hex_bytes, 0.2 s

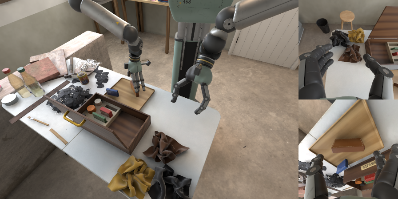R -123 632 721, -16 98 -8, 44 0 -90, 126, tips 0 -76 145, 23 102 130, 0 74 147, -23 102 130. L 116 450 379, -41 70 -58, -82 0 57, 79, tips 0 49 145, 23 -48 146, 0 -47 147, -23 -48 146. Base. Camera 729, -3 74 67, 100 4 0

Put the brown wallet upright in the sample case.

81380688A80080080007780084D8018008008008007C37FE8008008008008008008008008005F8800800800800800800800800800800800800800800800
